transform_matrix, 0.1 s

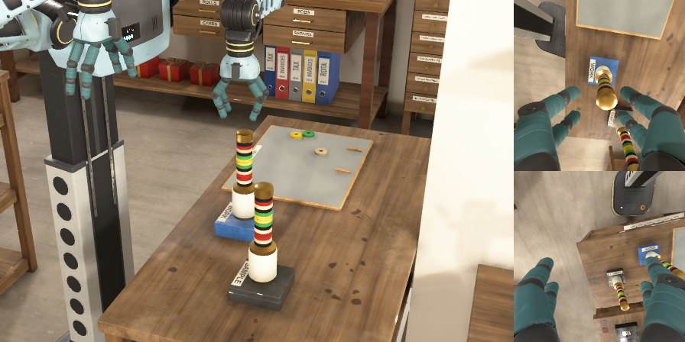R 344 -380 452, 0 0 -100, 0 100 0, 112, tips 19 -66 131, 19 66 131, -19 66 131, -19 -66 131. L 451 -66 297, 0 0 -100, 94 34 0, 50, tips 19 34 131, 19 -33 131, -19 -34 131, -19 33 131. Base. Camera 1265 -1345 953, -45 76 -47, 85 52 1
right matrix: -1.000 0.000 -0.002 0.344 0.000 1.000 0.002 -0.380 0.002 0.002 -1.000 0.452; gripper: 0.112; thumb: 0.019 -0.066 0.131; index: 0.019 0.066 0.131; middle: -0.019 0.066 0.131; ring: -0.019 -0.066 0.131
left matrix: -0.335 0.942 0.004 0.451 0.942 0.335 -0.005 -0.066 -0.006 0.002 -1.000 0.297; gripper: 0.050; thumb: 0.019 0.034 0.131; index: 0.019 -0.033 0.131; middle: -0.019 -0.034 0.131; ring: -0.019 0.033 0.131
base: 0.000 0.000 0.000

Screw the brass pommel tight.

right matrix: -1.000 0.000 -0.001 0.343 0.000 1.000 -0.001 -0.379 0.001 -0.001 -1.000 0.452
left matrix: -0.471 0.882 -0.004 0.400 0.882 0.471 0.000 -0.030 0.002 -0.004 -1.000 0.313; ring: -0.019 0.034 0.131
